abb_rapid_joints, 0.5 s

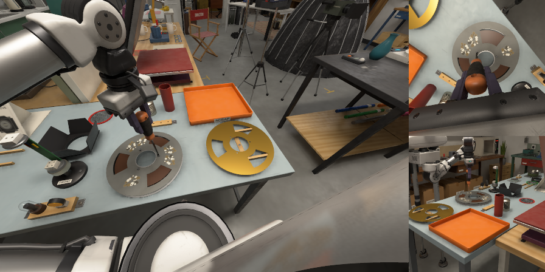R joints -77 115 57 122 52 102 79, 560 33 183, 1 1 -100, -71 70 0, 31. Torso joints 526. Base. Camera 242 -28 453, 61 -23 -76, -36 -93 0
MoveAbsJ [-77.0,114.5,57.2,121.8,52.2,101.5,78.7], vmax, fine, tool0;
g_MoveTo 31.4;
Set_torso [525.5];
Set_base [0.0,0.0,0.0];

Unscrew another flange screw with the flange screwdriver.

MoveAbsJ [-77.8,114.9,57.6,122.1,51.7,100.6,14.5], vmax, fine, tool0;
g_MoveTo 21.7;
Set_base [-0.1,0.2,0.0];
